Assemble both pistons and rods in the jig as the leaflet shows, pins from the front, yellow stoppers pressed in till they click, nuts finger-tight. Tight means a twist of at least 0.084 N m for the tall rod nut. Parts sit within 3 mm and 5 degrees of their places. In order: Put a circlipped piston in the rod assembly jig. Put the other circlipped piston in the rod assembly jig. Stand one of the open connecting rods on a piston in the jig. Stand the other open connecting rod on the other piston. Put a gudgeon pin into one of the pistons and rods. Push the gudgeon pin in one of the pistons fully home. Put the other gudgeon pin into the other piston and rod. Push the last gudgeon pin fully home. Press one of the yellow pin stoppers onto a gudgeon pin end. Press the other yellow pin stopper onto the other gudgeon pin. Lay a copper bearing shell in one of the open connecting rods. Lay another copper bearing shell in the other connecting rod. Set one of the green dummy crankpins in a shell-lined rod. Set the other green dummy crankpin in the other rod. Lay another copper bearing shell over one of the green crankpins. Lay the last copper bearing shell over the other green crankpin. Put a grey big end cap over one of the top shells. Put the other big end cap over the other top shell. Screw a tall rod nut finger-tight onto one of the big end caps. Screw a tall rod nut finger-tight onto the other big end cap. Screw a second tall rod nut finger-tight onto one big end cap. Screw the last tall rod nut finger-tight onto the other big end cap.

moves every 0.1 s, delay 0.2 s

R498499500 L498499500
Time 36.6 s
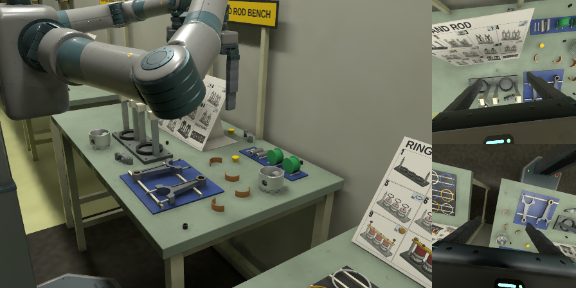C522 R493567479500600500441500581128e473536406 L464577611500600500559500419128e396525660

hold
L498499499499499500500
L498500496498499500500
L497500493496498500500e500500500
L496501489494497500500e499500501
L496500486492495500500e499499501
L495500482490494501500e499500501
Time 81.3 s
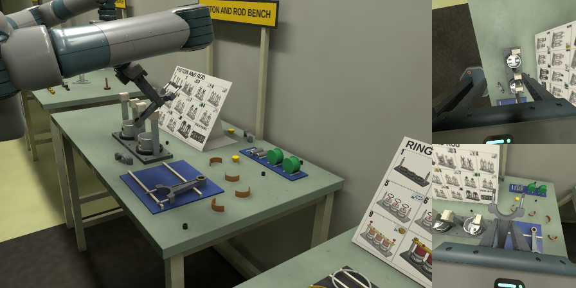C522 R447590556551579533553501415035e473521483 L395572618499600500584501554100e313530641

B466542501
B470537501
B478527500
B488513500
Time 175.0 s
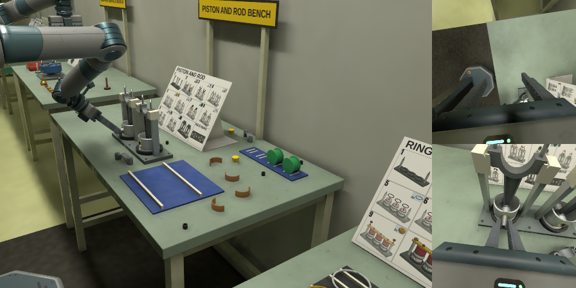C522 R397638620560570538554500416019e410539554 L338572672500600500583500555100e260530692

hold
hold
hold
hold
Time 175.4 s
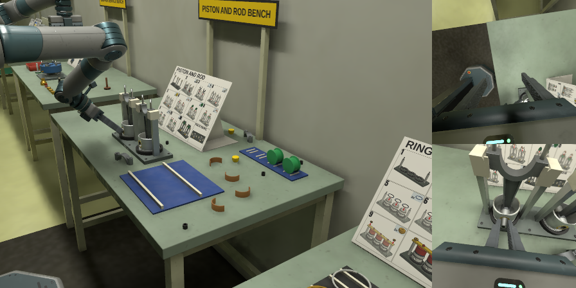C522 R398638621560571538554500416019e410539553 L338572672500600500583500555100e260530692

hold
R500499499500500500514
R500499499500500500508
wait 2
R499499498
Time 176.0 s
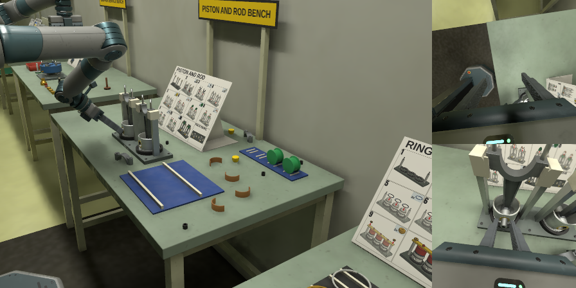C522 R398638621560571538554500416029e410539553 L338572672500600500583500556100e260530692

R494499495
R489499492
R484499489
R483499488
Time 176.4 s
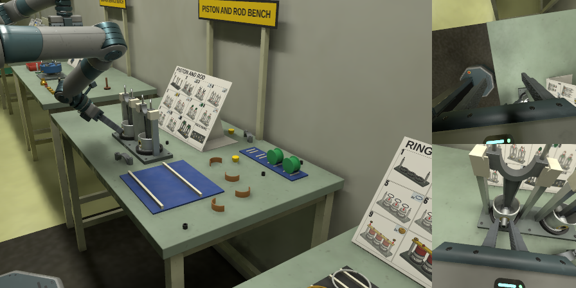C522 R397638621560571538554500416027e410539554 L338572672500600500583500556100e260530692

R489501487
R497504486
R504506486
R507507486
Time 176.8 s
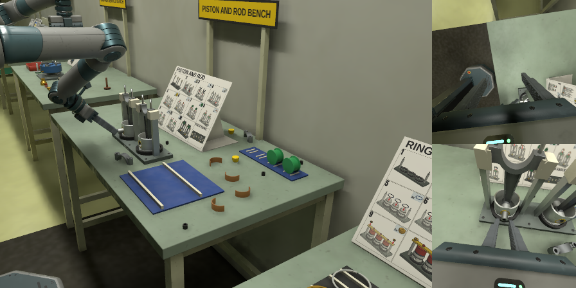C522 R393639617560571539554500416027e410540554 L338572672500600500583500555100e260530692

R505505489
R503503493e503499497
hold
hold
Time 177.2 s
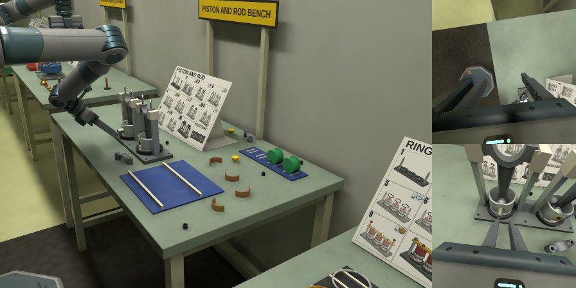C522 R395641614559571538554500416027e411541552 L338572671500600500583500555100e260530692

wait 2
R500499499
R502499500
R504499501
R506499502
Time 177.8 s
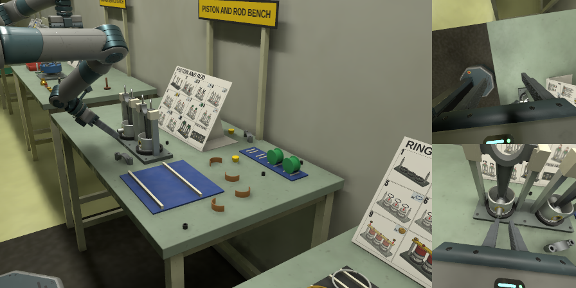C522 R395641614559571538554500416027e411541552 L338572672500600500583500556100e260530692

R506499503
R506499503
R506499503
R507498503
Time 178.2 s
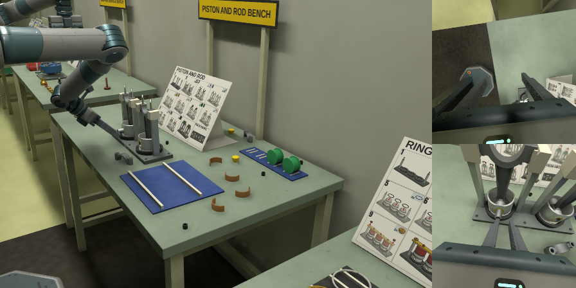C522 R397641615560571538554500416027e412540552 L338572672500600500583500555100e260530692

R507498503
R507498503
R506499503
R506499503
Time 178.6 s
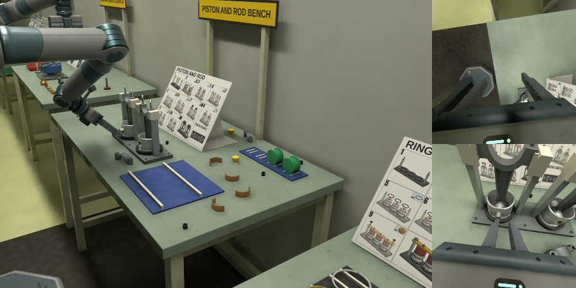C522 R399641616560571538554500416027e412540551 L338572672500600500583500555100e260530692

R506499503
R506499503
R507499503
R506499503
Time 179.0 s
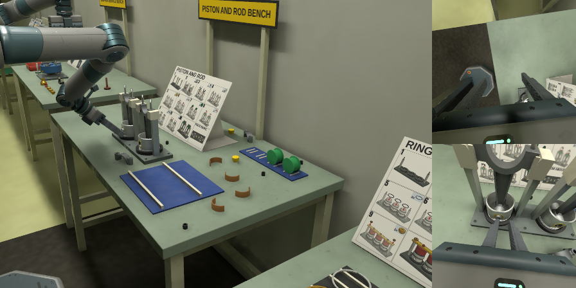C522 R401641617560571538554500416027e413540551 L338572672500600500583500555100e260530692

R506499503e504506494
hold
R503499500
hold
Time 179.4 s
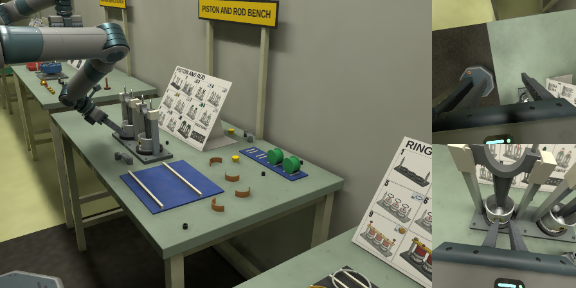C522 R403641619560571538554500416027e413540550 L338572672500600500583500556100e260530692

hold
hold
hold
hold
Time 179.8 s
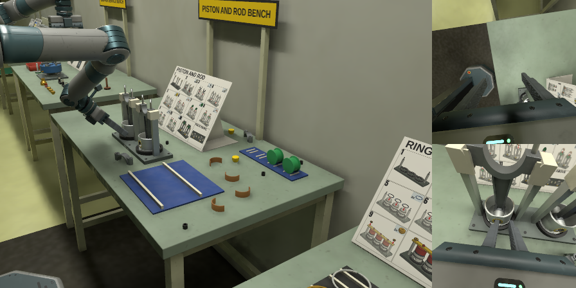C522 R403641619560571538554500416027e414541549 L338572672500600500583500555100e260529692

R493497495
R487495491
R478491486
R473486482
R473478482
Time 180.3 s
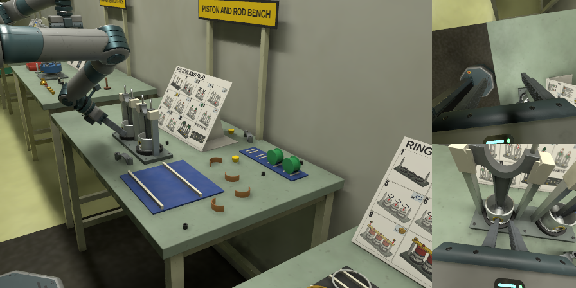C522 R401640618559571538554500416027e414541549 L338572672500600500583500556100e260529692

R476472484
R483469488500500500500
R489469492
R495473495
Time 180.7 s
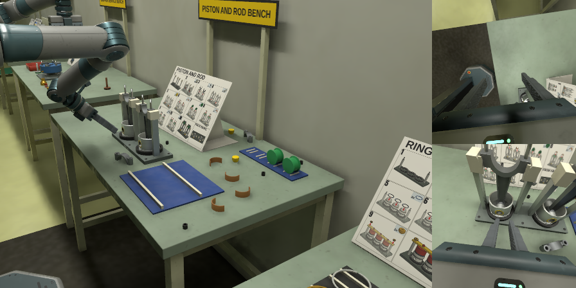C522 R394634613559571539554500416027e413538550 L338572672500600500583500556100e260529692

R498478497
R499485498
hold
hold
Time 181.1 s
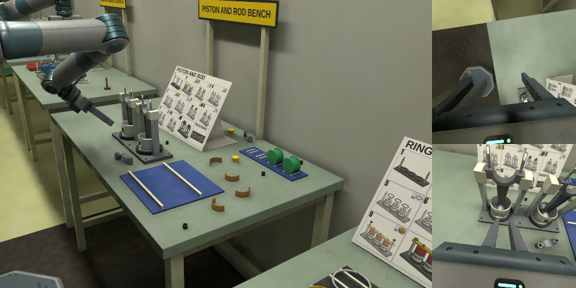C522 R392626612559571539554500416027e413533550 L338572672500600500583500556100e260529692

hold
hold
B500499500
B500490500
B501475499
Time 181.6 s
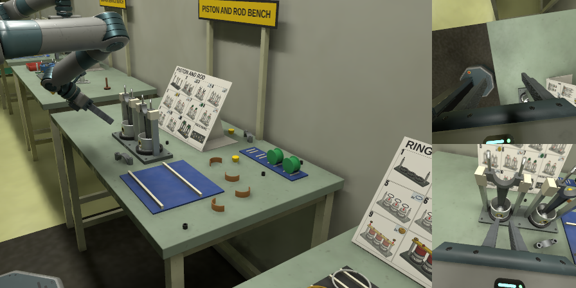C522 R392625612559571538554500416027e413531550 L338572672500600500583500555100e260529692

B501460499
B501452498
B501452498
B501461498
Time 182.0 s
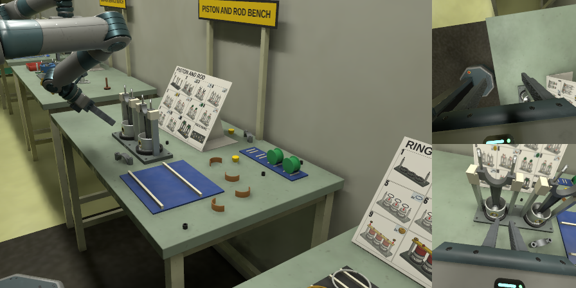C522 R396625605560571538554499416027e419531542 L342573665500600499583500555100e265529685

B501478499
hold
hold
hold
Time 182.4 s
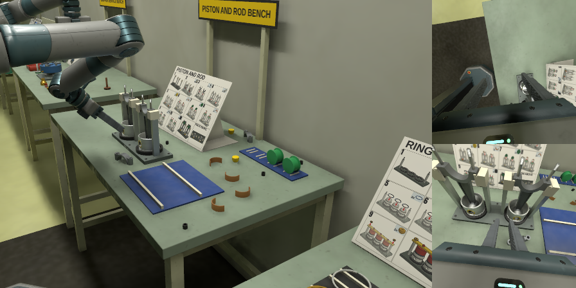C522 R407625588559571539554501416027e427531528 L354571648499600501584500555100e274530671

hold
hold
hold
hold
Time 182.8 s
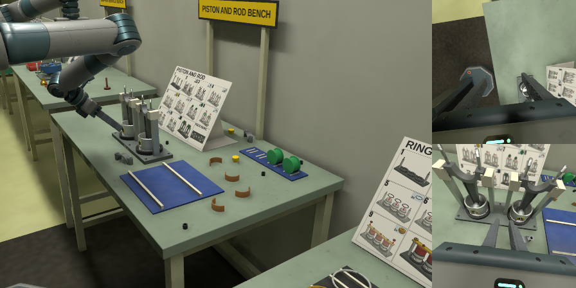C522 R405625591560571538554500416027e427531529 L352572652500600499583500555100e275529672

hold
hold
hold
hold
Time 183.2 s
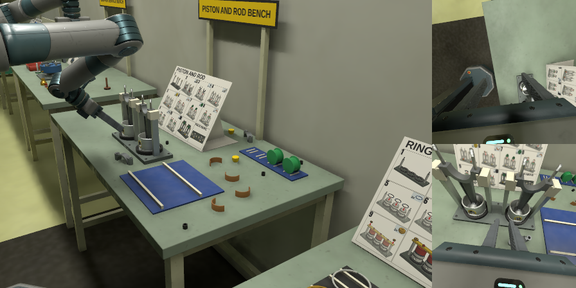C522 R406625590560571538554500416027e427531529 L353572651500600500584500555100e274530671

hold
hold
R500499497
R502499491502502501500
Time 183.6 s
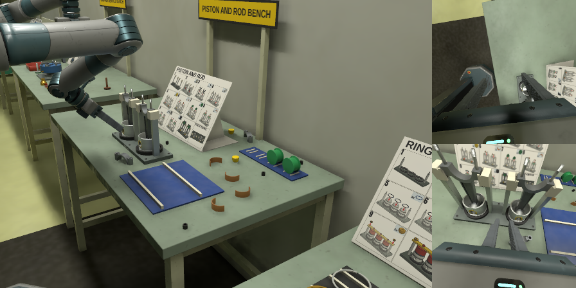C522 R406625590560571538554500416027e427531528 L353572651500600500584500555100e275529671

R505499481505505503500
R511499467509510506500
R516499456514515508500
R524499447518521511500
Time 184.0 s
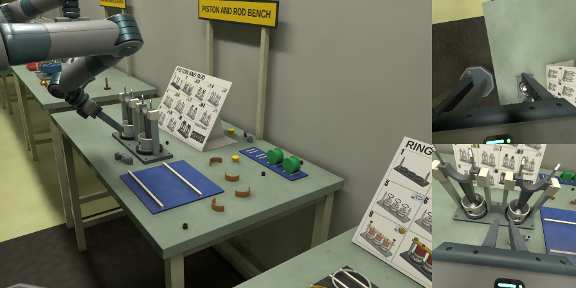C522 R407625588559571538551503414027e430532525 L353572651500600500584500555100e274529671

R530498444522526514500
R537498445525530516500
R543498450527532517500e531525411
R548498459528533517500e525522411
